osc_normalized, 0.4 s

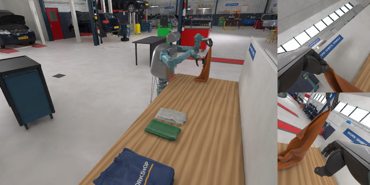R 503 -132 1073, 24 24 -94, 72 61 33, 50, tips 15 14 124, 21 79 125, 4 79 125. L 560 80 1249, 57 -26 -78, -71 33 -63, 0, tips 16 -41 125, 21 -49 125, 8 -50 125. Base. Camera 707 -2044 1623, -43 78 -45, 88 47 -3

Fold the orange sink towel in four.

[0.040, 0.009, 0.089, 0.084, -0.116, 0.190, -0.04, 0.000, 0.000, 0.000, 0.000, 0.000, 0.000, 0.000, 0.000, 0.000, 0.014, -0.023, 0.448, -0.006, -0.016, 0.136, 1.00, 0.000, 0.000, 0.000, 0.000, 0.000, 0.000, 0.000, 0.000, 0.000, 0.000, 0.000, 0.000]
